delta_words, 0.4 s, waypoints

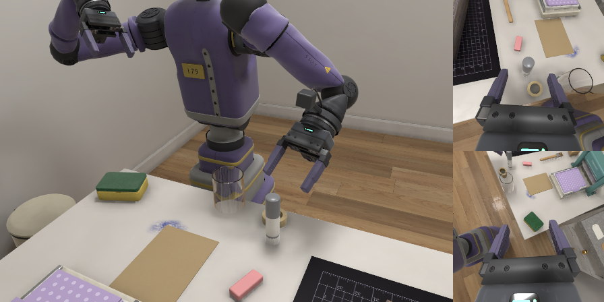R -244 174 753, 40 64 -66, -70 -25 -67, 68. L 83 342 511, -58 57 -58, -70 0 71, 68. Camera 459, -3 49 87, 100 6 0

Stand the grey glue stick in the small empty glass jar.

R right 0 L left 29 down 27 near 28
